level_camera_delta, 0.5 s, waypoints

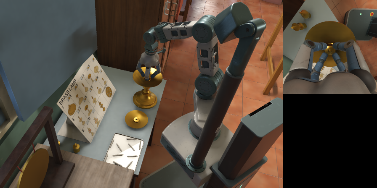R 109 1009 1131, 0 100 1, -17 1 -99, 30, tips 0 -25 157, 25 0 157, 0 24 157, -23 0 158. Base. Camera 1217, 5 72 69, 100 -7 0

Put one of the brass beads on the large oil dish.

R501506500500500500485t500507497i487500494m500488494r513500494 B500500500
